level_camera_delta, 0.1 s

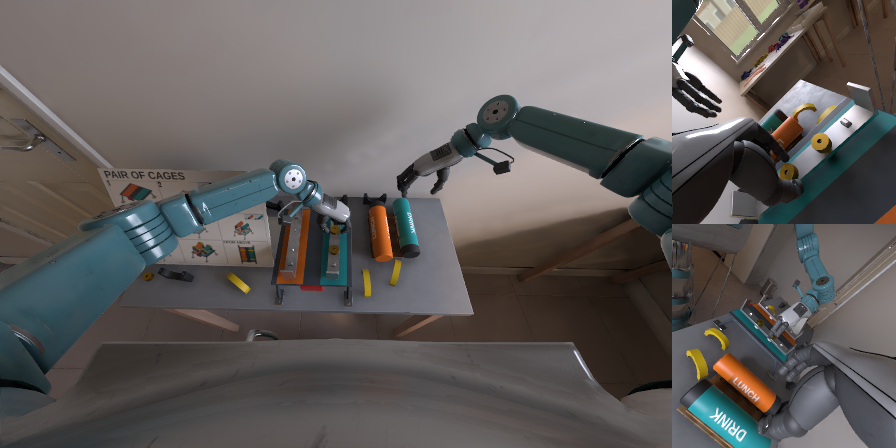R 222 455 398, 0 100 0, -100 0 -1, 64, tips 15 7 124, 24 86 125, 7 86 125. L -3 550 332, 0 100 0, -100 0 5, 18, tips 15 -24 124, 16 -69 125, 7 -43 74. Base. Head 0 57. Camera 1448, 0 84 54, 100 0 0

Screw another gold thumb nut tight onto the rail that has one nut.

R499500500500500500499t500500500i500500500m500500500 L500500505500466500501t500500500i500499500m500500500 B500500500
